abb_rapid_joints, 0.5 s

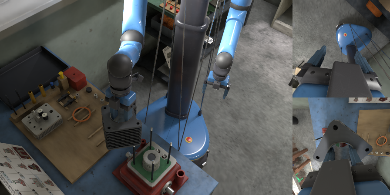R joints -15 38 86 0 -113 26, 643 -69 1164, 18 5 -98, -18 -98 -8, 47. L joints 1 -44 123 0 -79 -1, 163 215 892, 0 0 -100, 0 -100 0, 94. Torso joints 837. Base. Camera 1190 214 2040, -59 -21 -78, -35 94 2
T_ROB_R: MoveAbsJ [-15.0,38.0,86.2,-0.2,-113.2,25.8], vmax, fine, tool0;
T_ROB_R: g_MoveTo 46.6;
T_ROB_L: MoveAbsJ [1.1,-43.8,122.6,0.1,-78.7,-1.2], vmax, fine, tool0;
T_ROB_L: g_MoveTo 94.0;
Set_torso [837.2];
Set_base [0.0,0.0,0.0];

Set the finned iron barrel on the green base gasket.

T_ROB_R: MoveAbsJ [-22.2,44.0,79.3,-0.5,-114.6,12.4], vmax, fine, tool0;
T_ROB_R: g_MoveTo 86.6;
T_ROB_L: MoveAbsJ [0.7,-44.4,122.7,0.1,-77.9,-0.8], vmax, fine, tool0;
Set_torso [838.2];
Set_base [-0.2,0.1,0.0];
